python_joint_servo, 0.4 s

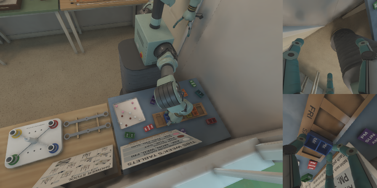R joints 47 131 -103 136 -124 51 -90, 20 -528 51, -10 -6 -99, -1 -100 6, 54, tips 0 -75 147, 13 7 147, -14 7 146. L joints 109 34 -79 123 -106 122 -39, 354 119 295, 0 0 -100, 0 -100 0, 142, tips 0 82 147, 71 -41 147, -71 -41 147. Torso joints 322. Base. Camera -325 -693 959, 20 43 -88, 95 -30 7
right.servo_j([0.815, 2.292, -1.806, 2.379, -2.158, 0.897, -1.579])
right.gripper.move(0.054)
right.move_thumb(0.000, -0.075, 0.147)
right.move_index(0.013, 0.007, 0.147)
right.move_middle(-0.014, 0.007, 0.146)
left.servo_j([1.909, 0.587, -1.378, 2.155, -1.857, 2.131, -0.675])
left.gripper.move(0.142)
left.move_thumb(0.000, 0.082, 0.147)
left.move_index(0.071, -0.041, 0.147)
left.move_middle(-0.071, -0.041, 0.147)
torso.move(0.322)
base.move(0.000, 0.000, 0.000)

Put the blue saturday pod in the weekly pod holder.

right.servo_j([0.822, 2.276, -1.815, 2.380, -2.180, 0.902, -1.556])
right.gripper.move(0.039)
right.move_thumb(0.000, -0.054, 0.151)
right.move_index(0.012, -0.006, 0.143)
right.move_middle(-0.014, -0.006, 0.142)
